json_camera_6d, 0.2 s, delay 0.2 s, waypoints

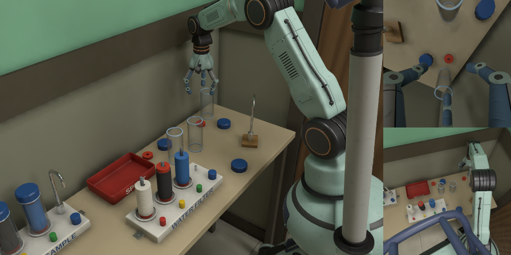R 39 -153 1386, 2 85 53, -78 -32 54, 80, tips 0 -48 147, 42 24 147, -41 24 147. Base. Camera 1619, -2 -84 -54
{"arm": {"position": [0.039, -0.153, 1.386], "rotation": [-0.628, 0.427, -0.650, -0.778, -0.321, 0.541], "gripper": 0.080, "thumb": [0.000, -0.048, 0.147], "index": [0.042, 0.024, 0.147], "middle": [-0.041, 0.024, 0.147]}, "base": [0.000, 0.000, 0.000]}

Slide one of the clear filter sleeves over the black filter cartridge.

{"arm": {"position": [0.060, -0.176, 1.461], "rotation": [-0.630, 0.431, -0.647, -0.777, -0.326, 0.539], "gripper": 0.082, "thumb": [0.000, -0.049, 0.147], "index": [0.042, 0.024, 0.147], "middle": [-0.042, 0.025, 0.146]}, "base": [0.000, 0.000, 0.000]}
